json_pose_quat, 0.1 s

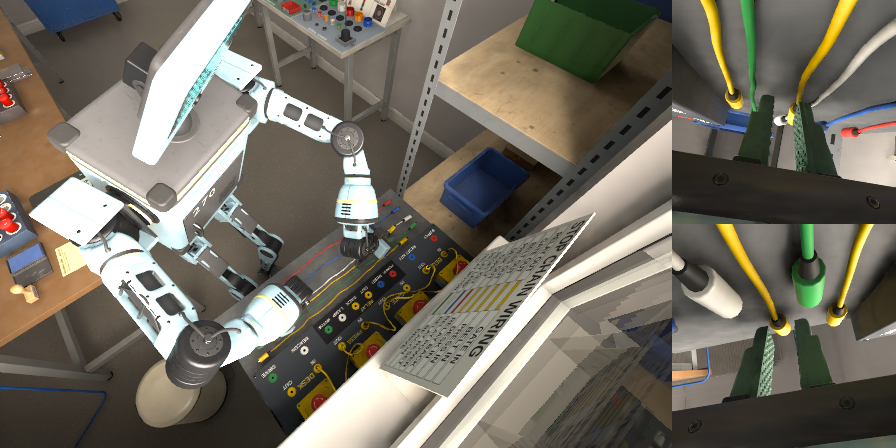R 358 -277 22, -31 -71 -64, 92 -40 0, 20. L 574 214 19, 30 71 -64, -92 40 0, 18. Base. Camera 645 -311 983, -23 44 -87, 90 44 -1
{"right": {"position": [0.358, -0.277, 0.022], "rotation": [0.233, 0.756, 0.498, -0.356], "gripper": 0.020}, "left": {"position": [0.574, 0.214, 0.019], "rotation": [0.356, -0.497, 0.756, 0.235], "gripper": 0.018}, "base": [0.000, 0.000, 0.000]}

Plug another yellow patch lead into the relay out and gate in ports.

{"right": {"position": [0.357, -0.281, 0.018]}, "left": {"position": [0.582, 0.225, 0.021], "rotation": [0.352, -0.497, 0.758, 0.234]}}
